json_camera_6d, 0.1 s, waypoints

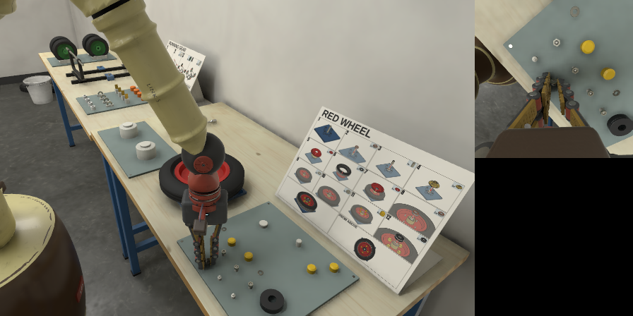R -70 229 761, -2 86 52, 100 1 2, 13. Base. Camera 612, 3 -86 -52
{"arm": {"position": [-0.070, 0.229, 0.761], "rotation": [-0.013, -0.517, 0.856, 1.000, 0.011, 0.022], "gripper": 0.013}, "base": [0.000, 0.000, 0.000]}

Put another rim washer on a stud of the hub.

{"arm": {"position": [-0.069, 0.217, 0.754], "rotation": [-0.004, -0.515, 0.857, 1.000, 0.019, 0.016], "gripper": 0.011}, "base": [0.000, 0.000, 0.000]}
